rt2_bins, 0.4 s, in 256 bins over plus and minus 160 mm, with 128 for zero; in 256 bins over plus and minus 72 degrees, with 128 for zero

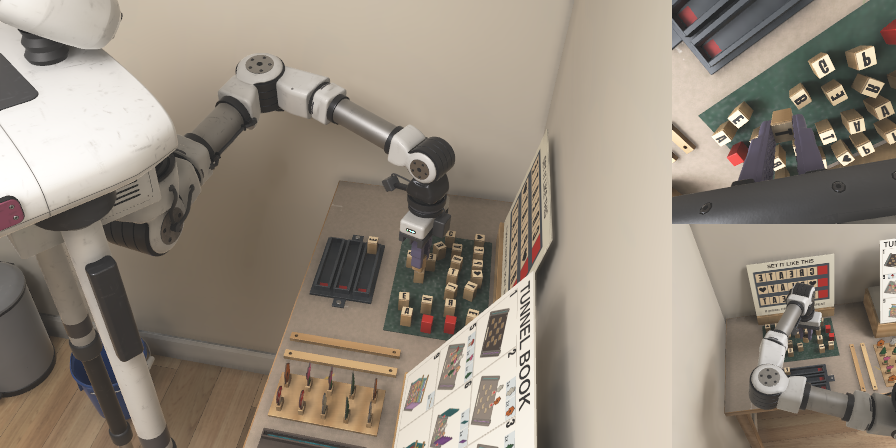R 675 -207 87, 0 0 -100, 94 33 0, 19. Base. Camera -41 -838 966, 48 59 -65, 78 -63 0

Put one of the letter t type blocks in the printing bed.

0 118 187 129 128 128 51 225 128 128 128
